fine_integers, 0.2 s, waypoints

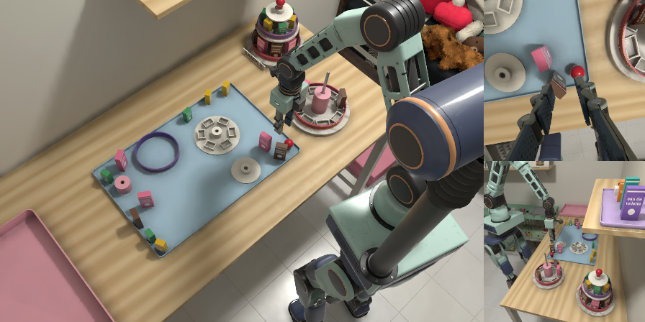R 440 96 158, 0 0 -100, 33 -94 0, 32. Base. Camera -231 583 1374, 44 -22 -87, -43 -90 2
43973,9632,15839,30945,5219,-24,3175,0,0,0

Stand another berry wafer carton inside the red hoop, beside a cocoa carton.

45642,12766,14538,30688,6564,-22,3176,1,-1,0
